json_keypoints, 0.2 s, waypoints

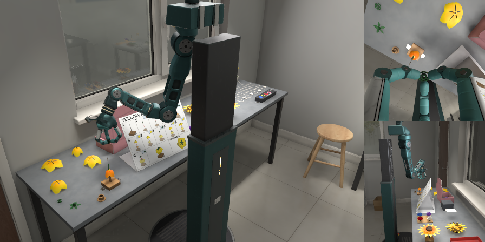R 247 338 222, 1 0 -100, 15 -99 0, 18, tips 0 -19 136, 15 8 136, -15 8 136. Base. Camera -907 972 996, 64 -62 -46, -70 -72 0
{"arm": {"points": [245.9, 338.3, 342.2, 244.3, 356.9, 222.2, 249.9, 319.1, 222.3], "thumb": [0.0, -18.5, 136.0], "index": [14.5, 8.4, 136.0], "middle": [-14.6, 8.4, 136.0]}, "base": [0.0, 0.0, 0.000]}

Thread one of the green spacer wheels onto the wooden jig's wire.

{"arm": {"points": [224.8, 364.7, 310.7, 222.7, 376.2, 190.7, 227.2, 353.3, 190.7], "thumb": [0.0, -16.3, 134.7], "index": [12.5, 5.4, 134.4], "middle": [-11.6, 4.9, 134.0]}, "base": [-0.1, 0.0, 0.000]}
